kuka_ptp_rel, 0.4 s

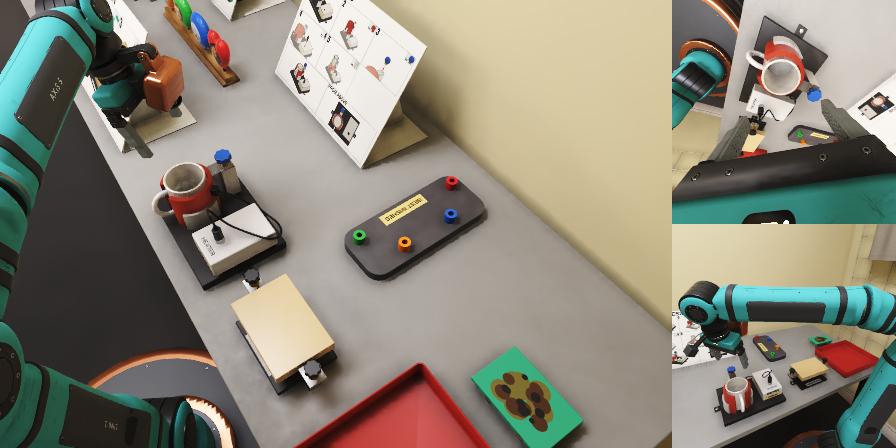R joints -76 -15 107 -17 94 109, 225 392 237, 26 -18 -95, 55 83 0, 99. Camera 344 -358 867, 15 58 -80, 96 -29 -2

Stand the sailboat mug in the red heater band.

END
